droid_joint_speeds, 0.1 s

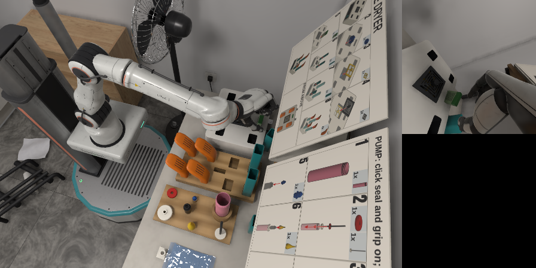R joints 5 17 86 -104 -63 76, 753 112 127, 55 9 -83, 16 97 21, 36, tips 21 26 177, 21 107 178, 8 61 105, -14 58 94, -30 55 85. Torso joints 280. Base. Camera 731 -470 979, -19 46 -87, 95 30 -4

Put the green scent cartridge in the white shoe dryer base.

[0.11, 0.16, -0.02, 0.54, -0.55, -0.14, 0.73, 0.000, 0.000, 0.000, 0.000, 0.000, 0.000, 0.000, 0.000, 0.000, 0.000, 0.000, 0.000, 0.000, 0.000, 0.000, 0.000, 0.000, 0.000, 0.00]
